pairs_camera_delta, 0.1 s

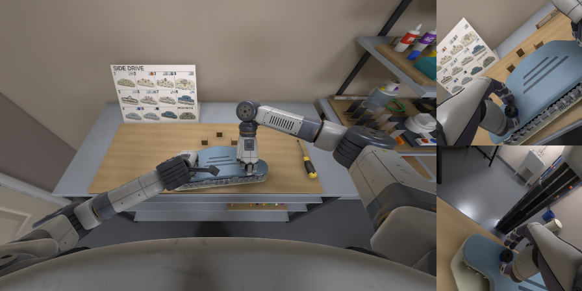R 121 79 642, 1 59 81, 0 81 -59, 34, tips 15 23 124, 23 71 125, 7 72 125, -10 40 66, -21 39 60. L -96 96 629, 1 57 82, -1 82 -57, 35, tips 15 -22 125, 24 -71 126, 6 -71 126, -10 -41 66, -22 -40 59. Base. Head 0 54. Camera 675, 0 -58 -81

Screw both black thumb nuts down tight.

R: position x=+0 y=+0 z=+0 rotation rx=+0.0 ry=+0.0 rz=-0.1 grip=-1 thumb thumb_x=+0 thumb_y=+0 thumb_z=+0 index index_x=+0 index_y=+0 index_z=+1 middle middle_x=+0 middle_y=+0 middle_z=+0 ring ring_x=+0 ring_y=+0 ring_z=+0 little little_x=+0 little_y=+0 little_z=+0 | L: position x=+0 y=+1 z=+0 rotation rx=-0.1 ry=-0.5 rz=+0.0 grip=-1 thumb thumb_x=+0 thumb_y=+0 thumb_z=+0 index index_x=+0 index_y=+0 index_z=-1 middle middle_x=+0 middle_y=-1 middle_z=+0 ring ring_x=+0 ring_y=+0 ring_z=-1 little little_x=+0 little_y=+0 little_z=+0 | base forward=+0 left=+0 turn_left=+0.0 | head pan=-0.1 tilt=+0.0
